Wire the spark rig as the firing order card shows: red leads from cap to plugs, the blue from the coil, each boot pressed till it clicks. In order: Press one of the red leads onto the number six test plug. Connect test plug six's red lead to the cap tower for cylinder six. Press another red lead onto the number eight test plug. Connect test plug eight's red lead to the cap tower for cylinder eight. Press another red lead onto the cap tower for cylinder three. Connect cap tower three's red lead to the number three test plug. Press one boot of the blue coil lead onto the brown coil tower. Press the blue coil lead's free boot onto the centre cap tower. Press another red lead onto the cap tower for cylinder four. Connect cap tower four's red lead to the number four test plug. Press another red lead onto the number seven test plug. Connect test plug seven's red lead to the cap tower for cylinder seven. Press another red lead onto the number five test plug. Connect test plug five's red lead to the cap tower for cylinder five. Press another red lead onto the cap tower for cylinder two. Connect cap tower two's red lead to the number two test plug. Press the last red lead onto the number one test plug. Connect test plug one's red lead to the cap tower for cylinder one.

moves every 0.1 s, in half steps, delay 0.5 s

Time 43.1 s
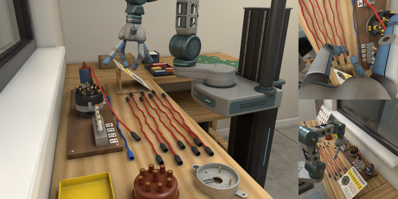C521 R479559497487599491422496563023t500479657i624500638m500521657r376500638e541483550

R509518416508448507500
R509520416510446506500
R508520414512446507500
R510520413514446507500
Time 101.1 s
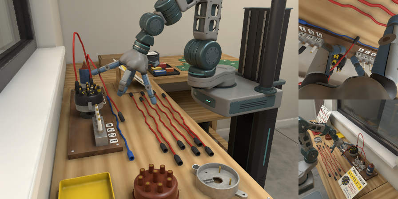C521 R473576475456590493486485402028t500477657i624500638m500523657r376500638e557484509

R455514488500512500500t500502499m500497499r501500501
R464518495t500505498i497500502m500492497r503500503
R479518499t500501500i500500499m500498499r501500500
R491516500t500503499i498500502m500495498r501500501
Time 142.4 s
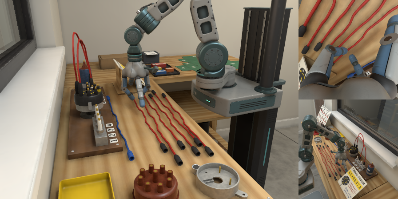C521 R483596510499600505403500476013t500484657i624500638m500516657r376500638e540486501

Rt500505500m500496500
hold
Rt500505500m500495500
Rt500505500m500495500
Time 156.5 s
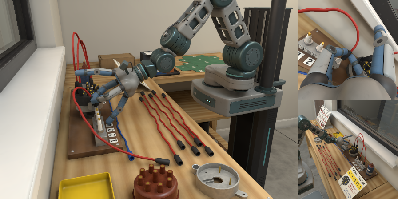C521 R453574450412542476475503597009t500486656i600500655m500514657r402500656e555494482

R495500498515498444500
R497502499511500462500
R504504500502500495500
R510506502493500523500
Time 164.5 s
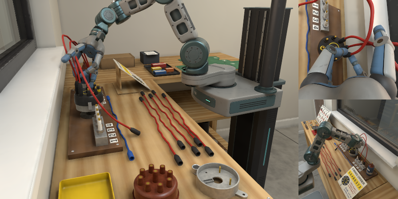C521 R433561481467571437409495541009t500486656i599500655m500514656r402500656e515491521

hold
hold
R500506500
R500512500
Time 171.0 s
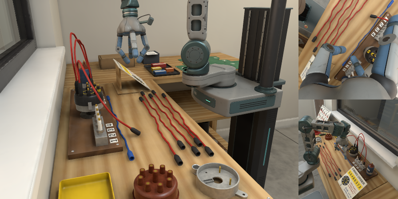C521 R483554499505597478402501481025t500478657i624500638m500522658r376500638e545483512

R525520464486444509500
R526518466485444511500
R524518466485444511500
R524516466485444511500e505500491
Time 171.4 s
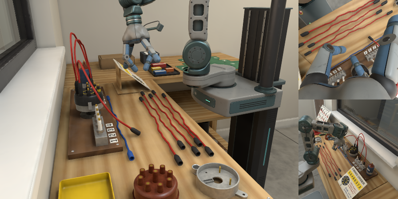C521 R489558490512596474416496446025t500478657i624500638m500522658r376500638e547483511

R522516467486446513500
R523516469486446513500
R522516472485444514500
R520516473485444516500
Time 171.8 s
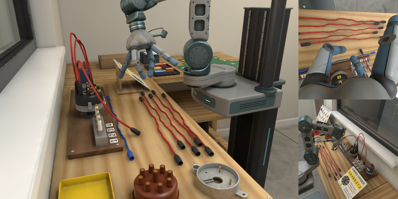C521 R496563480518594470450483415025t500478657i624500638m500522658r376500638e547483510

R519514471485446516500
R520512473487446515500
R517512474487450515500
R516512477489452514500
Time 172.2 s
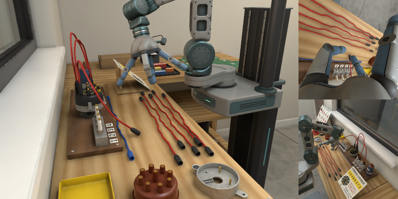C521 R501567473522593469490471405025t500478657i624500638m500522658r376500638e548483509

R515510480490458511500
R514510482490462511500
R513508485492466511500
R510508484492466511500
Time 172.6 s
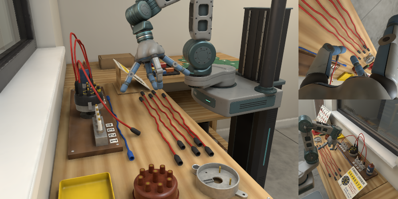C521 R505570467524592469532462413025t500478657i624500638m500522658r376500638e548483509

R512508483492464511500
R511508486492468511500
R507504492495480507500
hold
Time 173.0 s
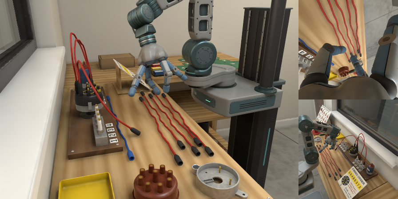C521 R509572463526592470561460432025t500478657i624500638m500522658r376500638e548483509

hold
hold
hold
R489508490501502502500t500499500
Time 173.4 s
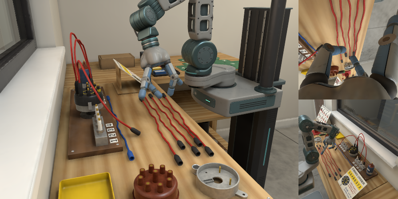C521 R511574460526592471578462450025t500478657i624500638m500522658r376500638e547483508

R476518483503504505500
R466528476504504509500
R460530472505506511500
R459532469506506513500
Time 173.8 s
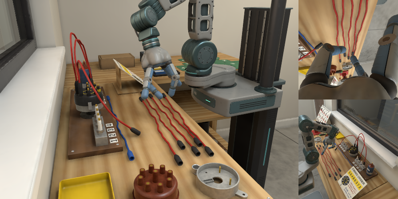C521 R511574459526592471581463455025t500478657i624500638m500522658r376500638e548483509

R456534468504504513500
R457534470503502512500
R457534470505502511500
R457534470504502509500
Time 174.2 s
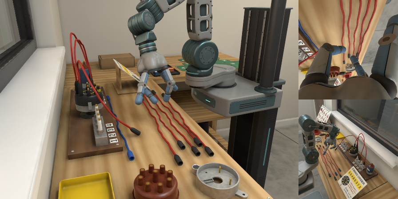C521 R506578455521594473582468452026t500478657i624500638m500522658r376500638e544483506

R457534470504500509500
R458534472503498507500
R462532472503498505500
R477530480
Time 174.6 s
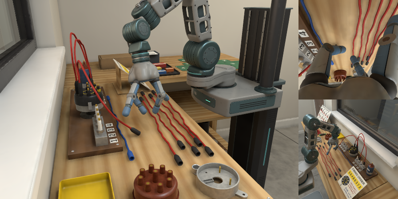C521 R496586449513596476583476449026t500478657i624500638m500522658r376500638e537485500

R493526490
R500520496
R501514497
R501508497
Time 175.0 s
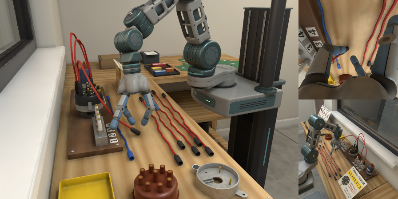C521 R487593443509597479584481449026t500478657i624500638m500522658r376500638e529488493

hold
hold
hold
R499498503501500502500
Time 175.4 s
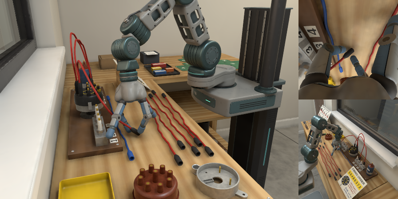C521 R485598440508598479584482449026t500478657i624500638m500522658r376500638e525491489

Rt500505500m500495500
R499498503
Rt500505500m500494500
Rt500505500m500494500
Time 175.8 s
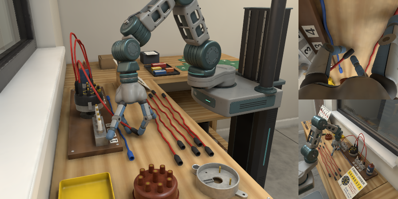C521 R485599440508598479584482449026t500478657i624500638m500522658r376500638e524491489

Rt500505500m500497500
Rt500503498m500494497
R500500500t500507496i497500502m500486492r505500504
Rt500511493i494500505m500478487r507500506
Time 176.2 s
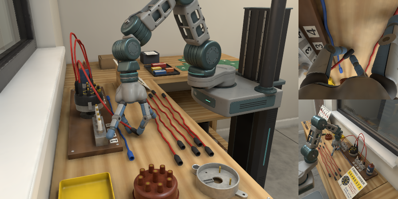C521 R485599441507598480584483449018t500482658i624500638m500518658r376500638e525491489

Rt500512493i493500506m500478487
Rt500512493i493500505r507500505
Rt500511494i493500505r507500505
Rt500510495i493500505m500478487r507500505
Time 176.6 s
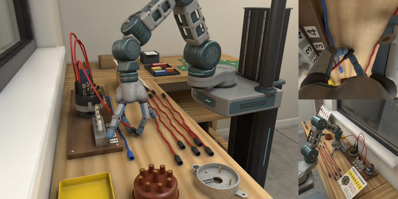C521 R485599441507598480584483449013t500485657i624500638m500517658r376500638e525491489

Ri493500505r507500505
R500496500i493500505r507500505
R500478500i493500504r507500504e516494501
R501456502i493500504r508500504
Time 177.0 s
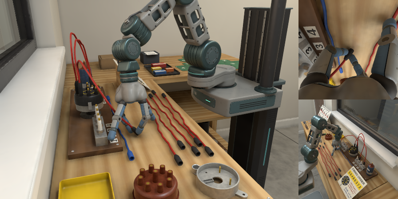C521 R485599441507598480584483449010t500487656i615500645m500515657r385500645e525491489

R501436506
R498426514497500504500i494500503r506500503
R496426529485508516500
R498434538474516528500
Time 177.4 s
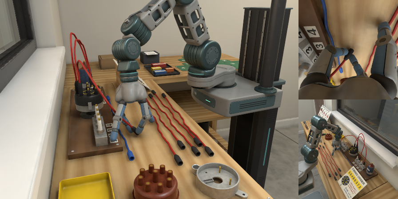C521 R485598440507598480584483449010t500487656i608500650m500515657r392500650e525491489

R501444539471520536500
R499452536472520540500
R498452534477520544500
R495450536480520547500
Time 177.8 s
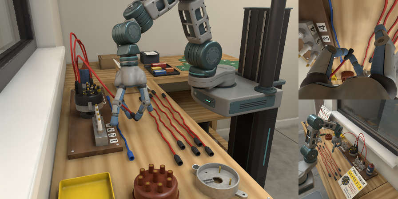C521 R485584442504597477584485449010t500487656i600500655m500515657r401500655e531488493

R477454526487518537500
R456466510492512526500
R439492487497506512500
R437512470
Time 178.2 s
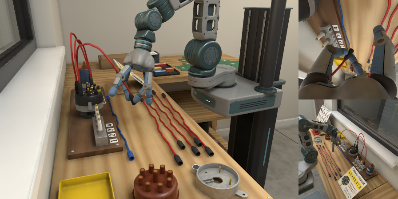C521 R484574449478589461580494440010t500487656i598500655m500515657r402500656e553483506

R439522460
R442524461
R445524464
R449522467
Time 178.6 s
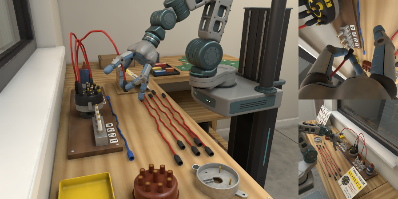C521 R477564454449574456571508431010t500487656i598500655m500515657r402500656e569486512

R458518473
R471512481
R486506489
hold
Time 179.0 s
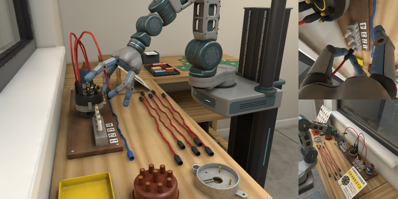C521 R464568447449574457571509430010t500487656i598500655m500515657r402500656e553483506

hold
R500500500499500503500
R500500500
hold
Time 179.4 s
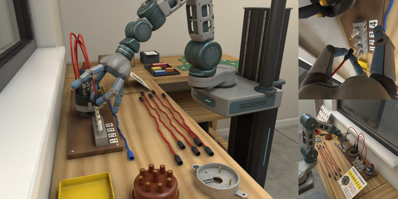C521 R456571441448574457571509430010t500487656i598500655m500515657r402500656e542484500

hold
R503508501
R503514501
R502516499
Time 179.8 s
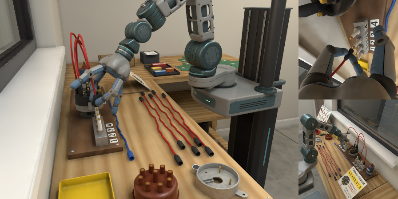C521 R455571441448573456571509430010t500487656i598500655m500515657r402500656e541484500

R500512500
R500510500
R501508502
R501508502
R500508500
